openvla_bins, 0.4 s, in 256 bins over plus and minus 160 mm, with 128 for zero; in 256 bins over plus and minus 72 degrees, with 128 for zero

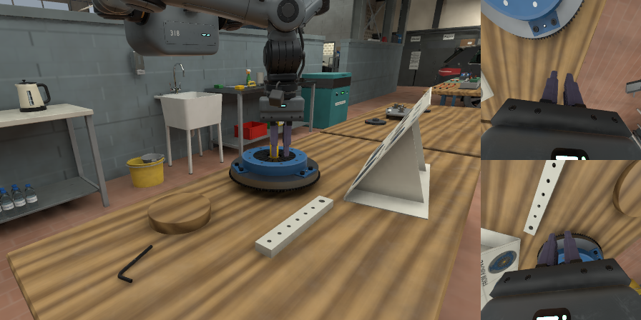R 93 -23 657, 3 94 33, -100 0 7, 17. L 138 -163 1031, 2 94 33, -76 -20 62, 16. Base. Camera 1218, -2 -94 -33

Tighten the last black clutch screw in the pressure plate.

116 126 113 128 128 128 45 129 125 130 128 128 128 45 128 128 128
